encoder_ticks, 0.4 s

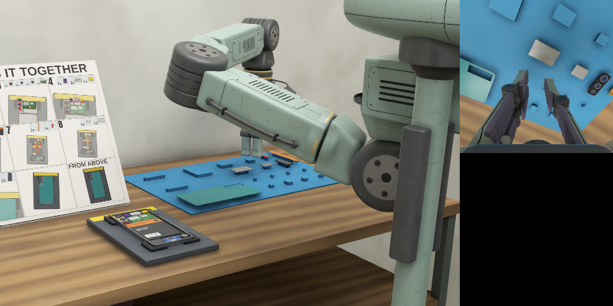R joints -22 107 85 91 73 95 92, 708 -228 74, 0 0 -100, 31 -95 0, 23. Torso joints 618. Base. Camera -332 943 477, 67 -70 -26, -72 -69 3
1795,3263,3017,3087,2877,3123,3089,23,618,0,0,2048

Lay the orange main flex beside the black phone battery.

1990,3244,3052,2872,2916,3143,3283,23,618,0,0,2048
